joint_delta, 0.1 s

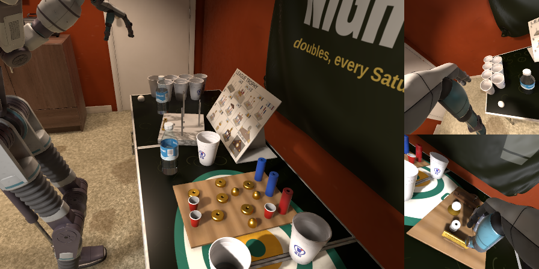R joints 7 83 -39 69 141 -18 -57, 459 -824 94, 2 0 -100, 100 -3 2, 24, tips 22 36 153, 33 80 155, 9 80 154. L joints -20 33 53 140 41 -94 22, 314 581 374, 2 2 -100, -87 -50 -3, 119, tips 21 14 152, 30 -130 154, 6 -130 154. Torso joints 565. Base. Camera 333 -846 624, 26 81 -52, 96 -28 5

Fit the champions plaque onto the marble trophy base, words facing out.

R477475519481520504462501t500499500i500500500m500501500 L500500500500500500501500 B500500500
